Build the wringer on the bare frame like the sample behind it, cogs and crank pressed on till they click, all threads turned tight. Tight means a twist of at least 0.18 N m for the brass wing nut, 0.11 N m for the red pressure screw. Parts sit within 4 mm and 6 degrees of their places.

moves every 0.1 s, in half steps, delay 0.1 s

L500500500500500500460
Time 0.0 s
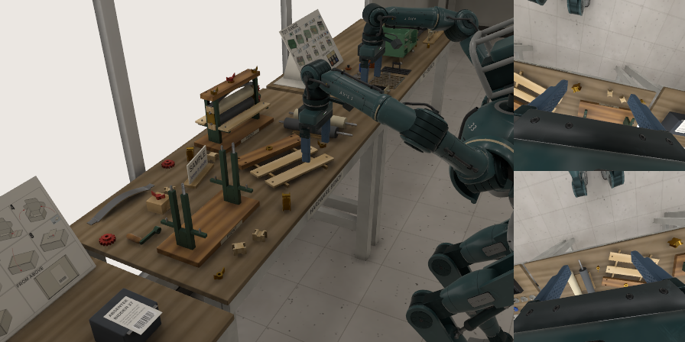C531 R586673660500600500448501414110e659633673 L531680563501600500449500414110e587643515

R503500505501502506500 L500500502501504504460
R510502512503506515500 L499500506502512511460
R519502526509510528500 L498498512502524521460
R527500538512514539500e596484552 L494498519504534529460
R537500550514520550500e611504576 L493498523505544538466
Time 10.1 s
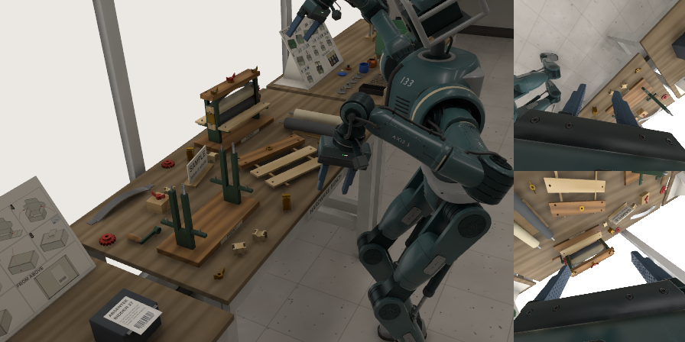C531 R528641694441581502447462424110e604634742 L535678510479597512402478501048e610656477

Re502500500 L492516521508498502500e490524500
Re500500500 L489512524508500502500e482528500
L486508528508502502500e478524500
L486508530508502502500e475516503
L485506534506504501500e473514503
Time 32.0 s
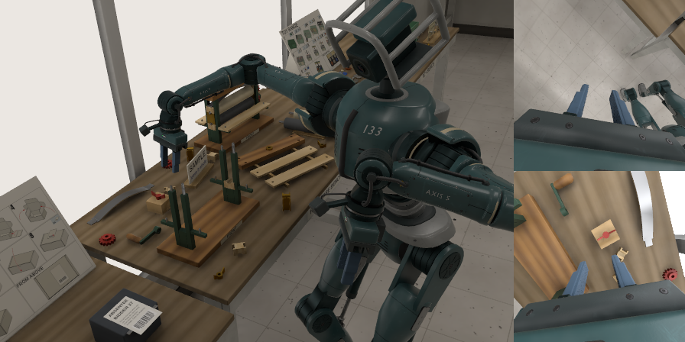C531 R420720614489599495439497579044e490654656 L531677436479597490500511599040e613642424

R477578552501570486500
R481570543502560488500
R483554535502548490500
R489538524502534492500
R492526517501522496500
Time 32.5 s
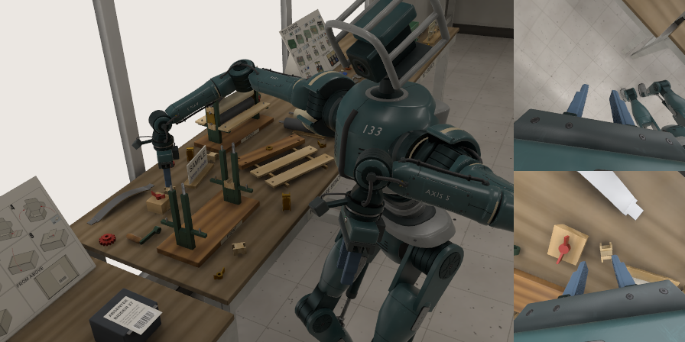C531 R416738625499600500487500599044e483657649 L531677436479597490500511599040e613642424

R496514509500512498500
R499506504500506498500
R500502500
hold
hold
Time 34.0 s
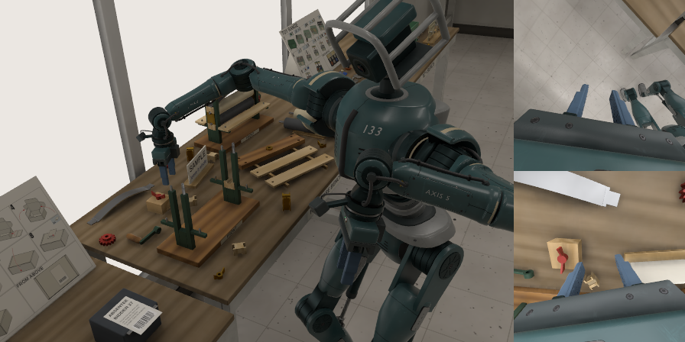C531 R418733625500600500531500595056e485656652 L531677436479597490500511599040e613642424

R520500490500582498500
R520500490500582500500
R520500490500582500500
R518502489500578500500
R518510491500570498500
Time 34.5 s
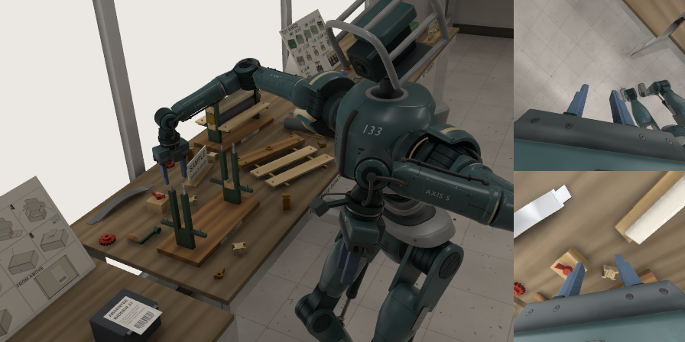C531 R423733623499600500585500553056e488657654 L531677436479597490500511599040e613642424

R514516491500558498500
R509524494500542500500
R507528495500528500500
R504522499500516500500
R502510498500508500500
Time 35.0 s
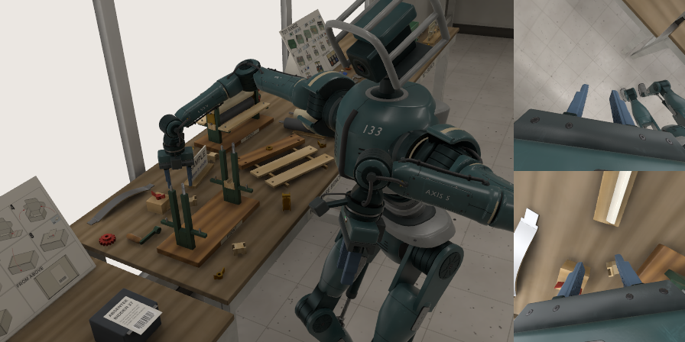C531 R426739621499600500599500512056e488658655 L531677436479597490500511599040e613642424

R500504500
hold
R500500500
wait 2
R501476496498496500500
R500448492498490500500
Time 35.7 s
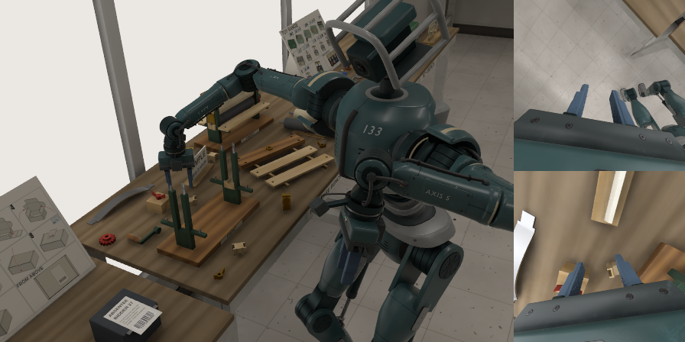C531 R426739621500600500599500511056e488658655 L531677436479597490500511599040e613642424

R500420488498486500500
R501402484498482498500
R502392480498476498500
R501394474496470497500
R500410459494460499500
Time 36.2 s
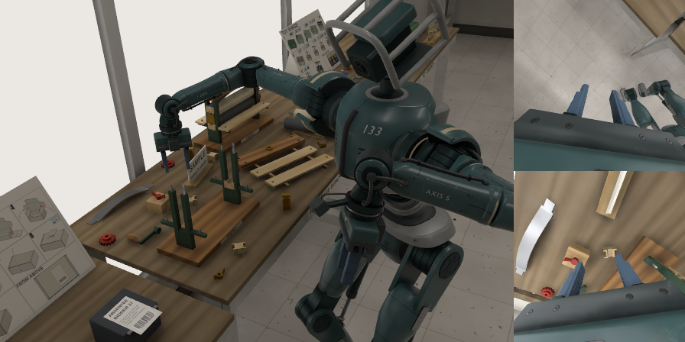C531 R426714616501600498596500528056e490654656 L531677436479597490500511599040e613642424

R501434447492448498500e482476480
R502466441493440496500e479474475
R502490441493440496500
R501500445490444498500
R501502457492456500500
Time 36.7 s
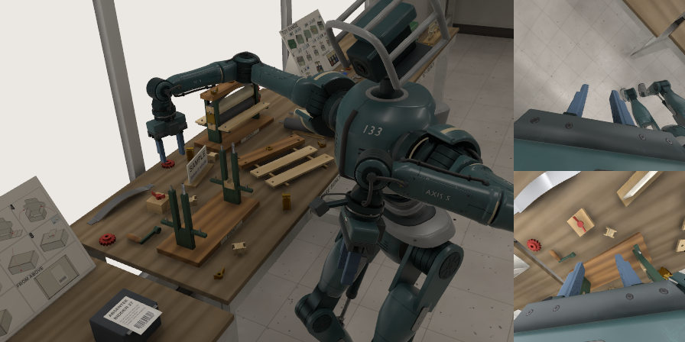C531 R427702602506600493570501572056e484650649 L531677436479597490500511599040e613642424

R502500470494468501500
R502500480496480501500
R500500490498490500500
R499500496498496500500
hold
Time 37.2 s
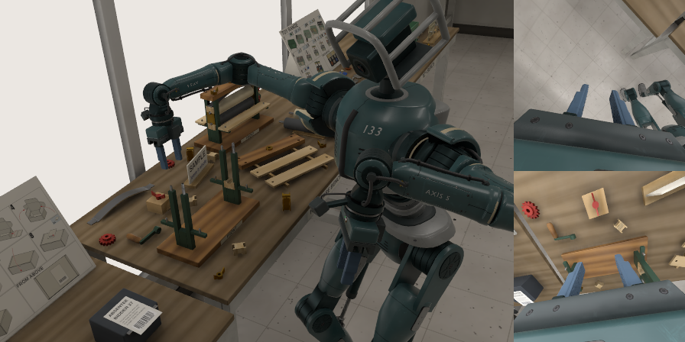C531 R427702595508599491552504586056e482649647 L531677436479597490500511599040e613642424

hold
hold
hold
B499499495
B497498482
B494497465
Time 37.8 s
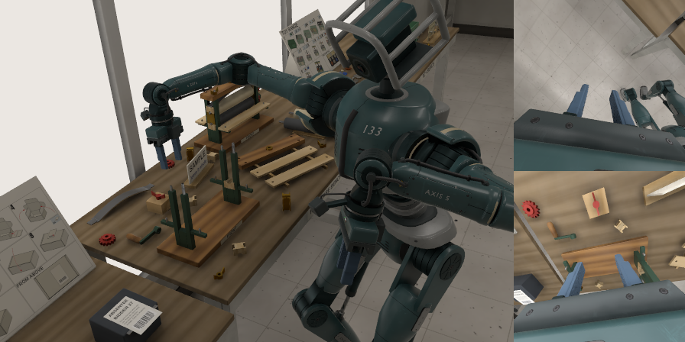C531 R428702597507599490552505585056e484649650 L530677437479597490501510599040e611642424

B492497450
B491496442
B491496441
B492496449
R500500498 B494497463
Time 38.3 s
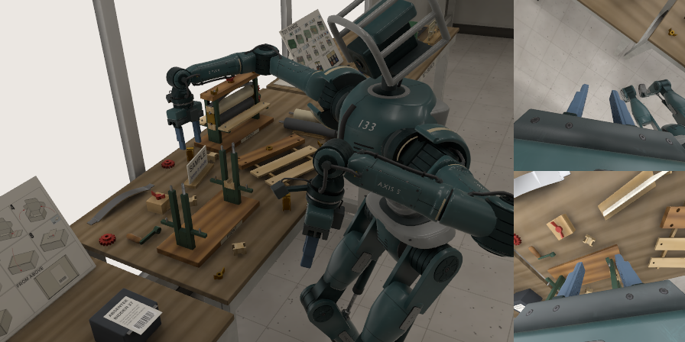C531 R442702630505599488568505573056e509649671 L511677453477597494520511597040e587641424

B497498480
B500499489
B500497481
B499493464
B498490449
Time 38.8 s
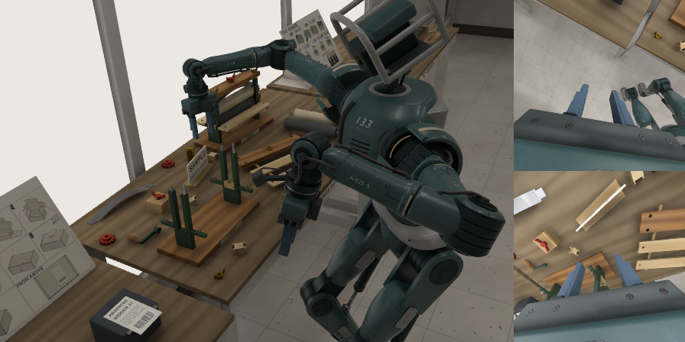C531 R450702644504599488574505567056e520649680 L503677461477597496529510595040e575642426

B498489442
B498489442
B498490449
B498493464
B499497481
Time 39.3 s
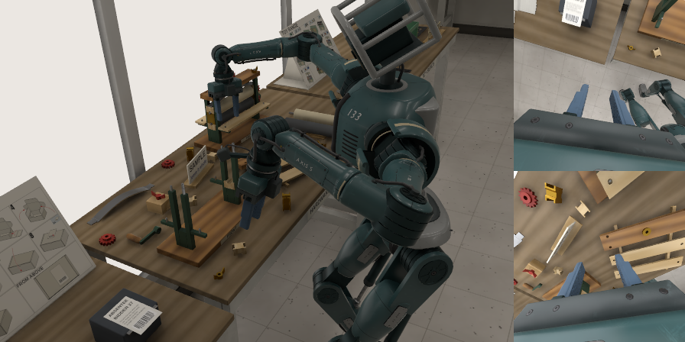C531 R470702676502599487586505550056e545649695 L485677486477597501548511587040e549641436

hold
hold
hold
hold
hold
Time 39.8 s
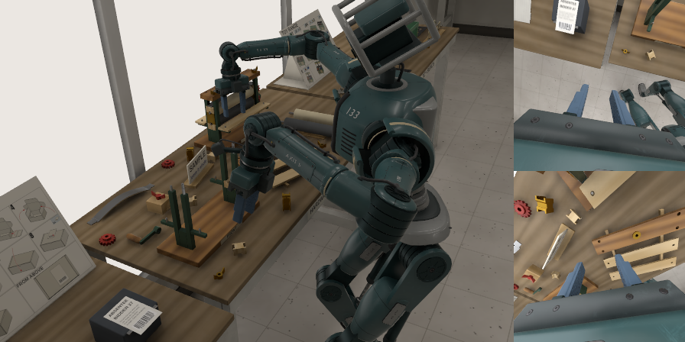C531 R472702678501599487587505549056e546649696 L484677488477597501549511586040e548642436

hold
R496500491498490502500
R489500482497480504500
R484500470495466505500
R478500459493454507500
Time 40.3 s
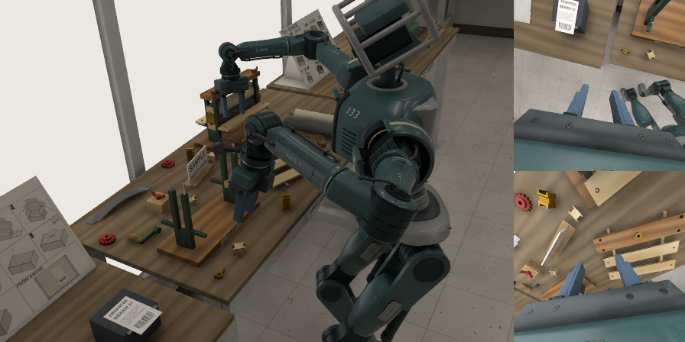C531 R471702675501599486582507557056e544649695 L484677488477597501549511586040e548642436

R472500447490442510500
R467498440489432512500
R464498436489426514500
R463500431486422518500
R461500429486420520500e457500473
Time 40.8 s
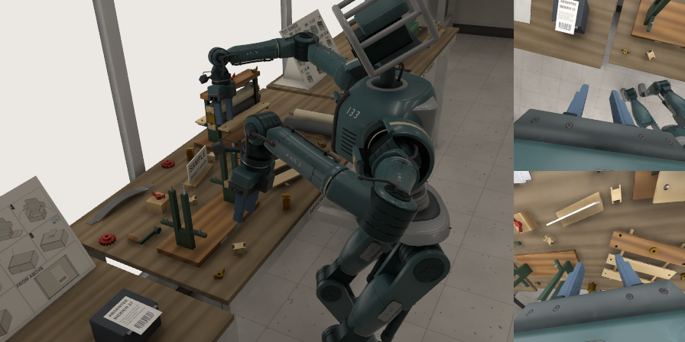C531 R462702659503597477531521593056e532649689 L484677488477597501549511586040e548642436

R461498431485422522500e453494468
R461498429485422523500e455502468
R463498431487422524500
R461500431487422526500
R461500429484422527500
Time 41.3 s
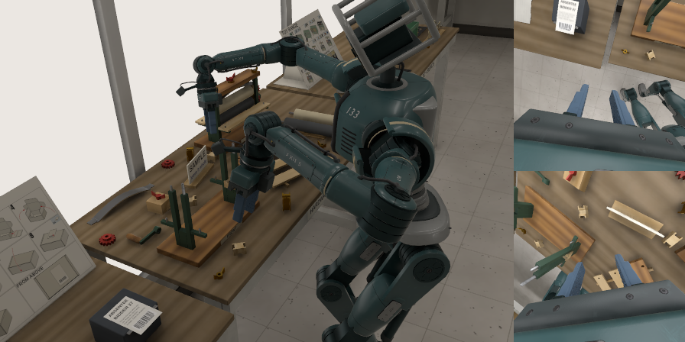C531 R452702640505594467456532584056e520650680 L484677488477597501549511586040e548641436

R463498431484424529500
R461498431483424531500
R461498431485426534500
R463500431485428536500
R465510434485432534500
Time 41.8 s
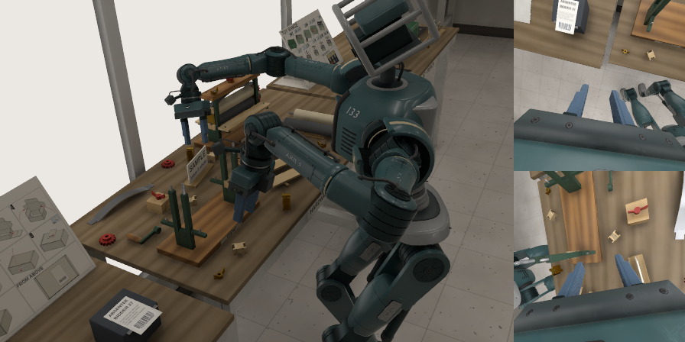C531 R441702620506590457406520527056e508655667 L483677488477597501549511586040e548641436

R467530442486440530500
R476566458489456522500
R488598477493476513500
R495614493497490505500
R496614497e500546482
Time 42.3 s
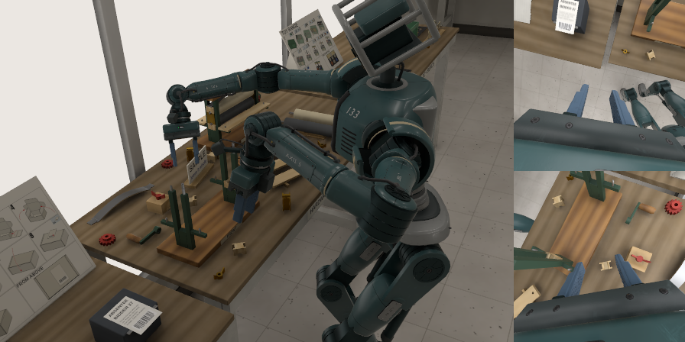C531 R435719609508587451401501485056e503667656 L483677488477597501549511586040e548641436

R498594500
R500566500
R500536502
R500518500
R500506500
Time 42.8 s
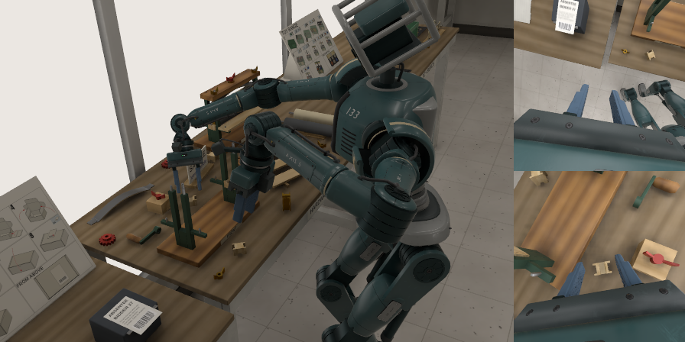C531 R435738609508587451401501485056e502674652 L484677488477597501549511586040e548642436

hold
hold
hold
hold
R500514502502502502500
R500530502
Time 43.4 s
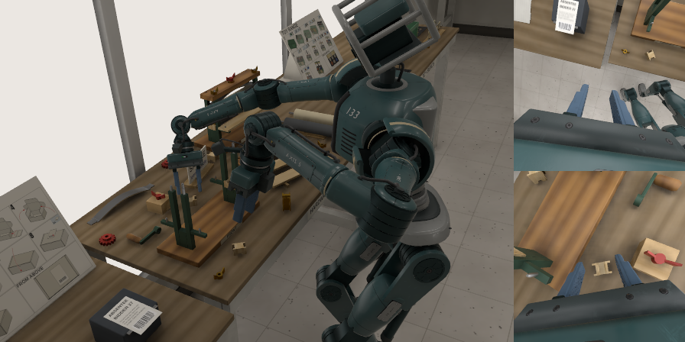C531 R435739609507587451401500485056e502674653 L484677488477597501549511586040e548642436

R500536502500502500500
R498532500
R500526500
R500522498
R500516500
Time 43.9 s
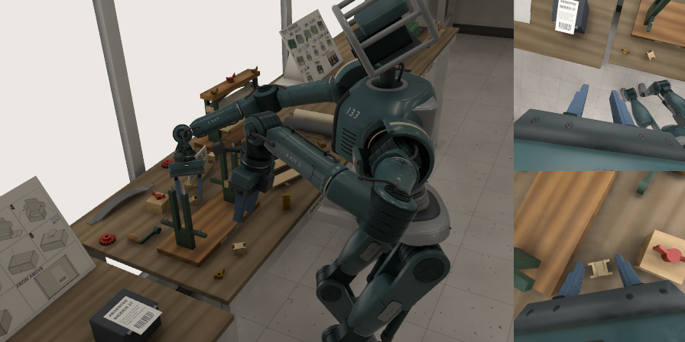C531 R435748609507587451401500486056e502678650 L484677488477597501549511586040e548642436

R500508500500500500460
R500504502500500500460
R500502500500500500460
R500500500500500500460
R500500500500500500490
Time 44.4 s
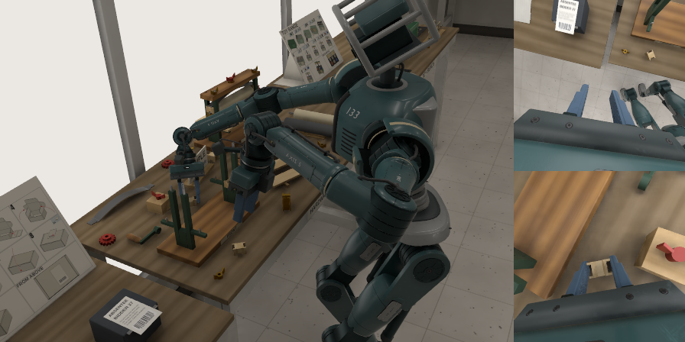C531 R435749609507587451401500486037e502679649 L484677488477597501549511586040e548642436

R500500500500500500490
R500498500500500500490
R500484500
R500468500
R500462500
R500466500
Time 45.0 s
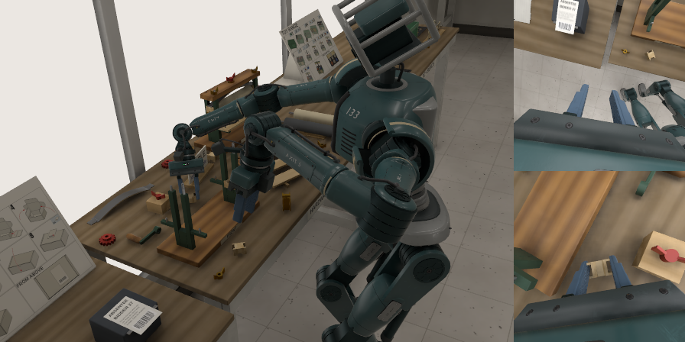C531 R435743609507587451401500486037e502676652 L484677488477597501549511586040e548642436

R502482500
hold
R500500500
hold
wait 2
R500472500
